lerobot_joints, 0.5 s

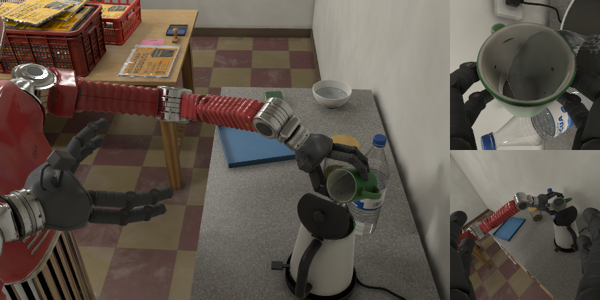R joints 56 44 9 133 -85 85 -55, 389 -198 578, 58 79 -20, 72 -61 -33, 126, tips 18 -74 147, 18 74 147, -18 74 147, -18 -74 147. L joints 68 23 -54 72 -137 51 -149, 793 114 280, 79 -31 -53, -55 2 -84, 67, tips 19 42 146, 18 -41 146, -18 -40 146, -18 41 146. Torso joints 575. Camera 575 -693 1011, -7 78 -62, 100 7 -2
{"right_j1.pos": 56.0, "right_j2.pos": 44.4, "right_j3.pos": 9.2, "right_j4.pos": 132.7, "right_j5.pos": -84.8, "right_j6.pos": 84.6, "right_j7.pos": -54.5, "right_grip.pos": 100, "right_thumb_x.pos": 18.4, "right_thumb_y.pos": -73.8, "right_thumb_z.pos": 146.7, "right_index_x.pos": 18.4, "right_index_y.pos": 73.6, "right_index_z.pos": 146.7, "right_middle_x.pos": -18.4, "right_middle_y.pos": 73.6, "right_middle_z.pos": 146.7, "right_ring_x.pos": -18.4, "right_ring_y.pos": -73.6, "right_ring_z.pos": 146.7, "left_j1.pos": 68.2, "left_j2.pos": 23.5, "left_j3.pos": -54.0, "left_j4.pos": 72.5, "left_j5.pos": -136.9, "left_j6.pos": 51.5, "left_j7.pos": -149.4, "left_grip.pos": 53, "left_thumb_x.pos": 18.7, "left_thumb_y.pos": 42.2, "left_thumb_z.pos": 145.9, "left_index_x.pos": 18.4, "left_index_y.pos": -40.6, "left_index_z.pos": 146.3, "left_middle_x.pos": -18.4, "left_middle_y.pos": -40.2, "left_middle_z.pos": 146.2, "left_ring_x.pos": -18.4, "left_ring_y.pos": 41.4, "left_ring_z.pos": 146.1, "t1.pos": 575.0}

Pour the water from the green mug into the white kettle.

{"right_j1.pos": 56.4, "right_j2.pos": 44.5, "right_j3.pos": 9.1, "right_j4.pos": 132.6, "right_j5.pos": -84.7, "right_j6.pos": 84.6, "right_j7.pos": -54.4, "right_grip.pos": 100, "right_thumb_x.pos": 18.4, "right_thumb_y.pos": -73.8, "right_thumb_z.pos": 146.7, "right_index_x.pos": 18.4, "right_index_y.pos": 73.6, "right_index_z.pos": 146.7, "right_middle_x.pos": -18.4, "right_middle_y.pos": 73.6, "right_middle_z.pos": 146.7, "right_ring_x.pos": -18.4, "right_ring_y.pos": -73.6, "right_ring_z.pos": 146.7, "left_j1.pos": 69.1, "left_j2.pos": 25.9, "left_j3.pos": -60.1, "left_j4.pos": 75.9, "left_j5.pos": -141.9, "left_j6.pos": 44.2, "left_j7.pos": -152.3, "left_grip.pos": 41, "left_thumb_x.pos": 18.4, "left_thumb_y.pos": -3.0, "left_thumb_z.pos": 129.6, "left_index_x.pos": 18.4, "left_index_y.pos": 22.6, "left_index_z.pos": 111.6, "left_middle_x.pos": -18.4, "left_middle_y.pos": 23.2, "left_middle_z.pos": 111.6, "left_ring_x.pos": -18.4, "left_ring_y.pos": -23.3, "left_ring_z.pos": 110.7, "t1.pos": 573.5}
